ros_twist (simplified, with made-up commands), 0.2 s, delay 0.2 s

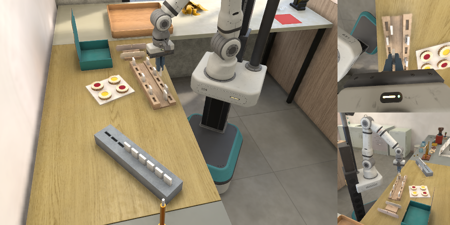R 297 -233 942, -1 0 -100, 73 -68 -1, 7. Base. Camera 1229 176 1612, -69 -26 -68, -39 92 4

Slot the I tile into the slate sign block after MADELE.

twist: {linear: {x: 0.273, y: 0.018, z: 0.001}, angular: {x: 0.02, y: -0.02, z: 0.32}}
gripper: {position: 0.000}
cmd_vel: {linear: {x: 0.000, y: 0.000}, angular: {z: 0.00}}
